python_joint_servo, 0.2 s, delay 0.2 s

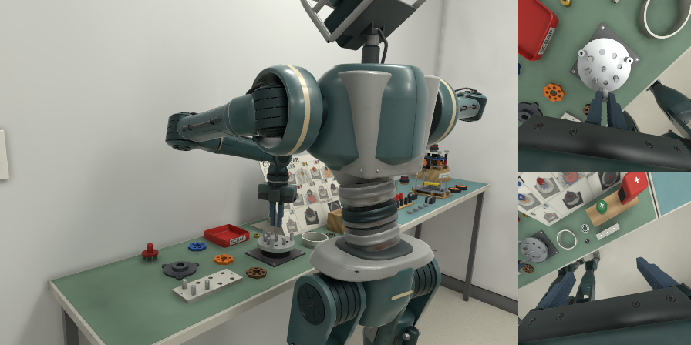R joints 100 80 -89 126 -82 99 -134, 337 -330 325, -1 0 -100, 1 -100 0, 110. L joints 78 21 -106 112 72 -76 44, 335 34 122, 0 1 -100, -77 -64 0, 10. Torso joints 500. Base. Camera -599 629 503, 85 -48 -20, -49 -87 2
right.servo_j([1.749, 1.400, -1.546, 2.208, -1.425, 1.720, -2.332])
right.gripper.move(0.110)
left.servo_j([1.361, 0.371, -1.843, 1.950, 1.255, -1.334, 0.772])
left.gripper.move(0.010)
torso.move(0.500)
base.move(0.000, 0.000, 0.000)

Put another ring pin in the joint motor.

left.servo_j([1.288, 0.344, -1.884, 1.876, 1.179, -1.281, 0.757])
left.gripper.move(0.000)
